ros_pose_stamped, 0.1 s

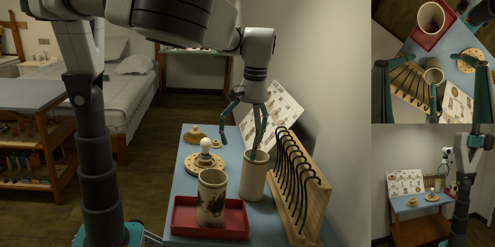R 512 -160 221, 0 0 -100, -14 99 0, 107, tips 0 -60 200, 51 30 199, -52 30 200. Base. Camera 338 -847 601, 0 91 -42, 100 2 2
pose: {position: {x: 0.5125, y: -0.1602, z: 0.2207}, orientation: {x: 0.069, y: -0.998, z: 0.001, w: 0.002}}
gripper: {position: 0.1068}
thumb: {thumb_x: 0.0000, thumb_y: -0.0601, thumb_z: 0.1996}
index: {index_x: 0.0515, index_y: 0.0299, index_z: 0.1995}
middle: {middle_x: -0.0516, middle_y: 0.0302, middle_z: 0.1996}
base: {forward: 0.0000, left: 0.0000, turn_left: 0.000}

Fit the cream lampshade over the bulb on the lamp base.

pose: {position: {x: 0.5623, y: -0.1201, z: 0.2144}, orientation: {x: 0.108, y: -0.994, z: -0.002, w: -0.001}}
gripper: {position: 0.1099}
thumb: {thumb_x: 0.0000, thumb_y: -0.0617, thumb_z: 0.1996}
index: {index_x: 0.0527, index_y: 0.0309, index_z: 0.1995}
middle: {middle_x: -0.0529, middle_y: 0.0310, middle_z: 0.1996}
base: {forward: 0.0001, left: -0.0001, turn_left: 0.000}
